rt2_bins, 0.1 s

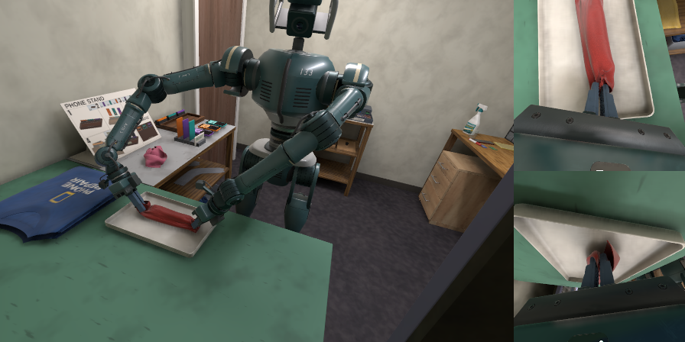R 449 -370 830, -1 58 -82, -92 -33 -22, 5. L 436 -155 831, 1 -57 -82, -94 27 -20, 5. Base. Camera 979 195 1417, -83 -25 -49, -35 93 11

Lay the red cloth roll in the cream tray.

0 128 128 128 128 129 128 220 128 128 128 128 128 129 220 128 128 128
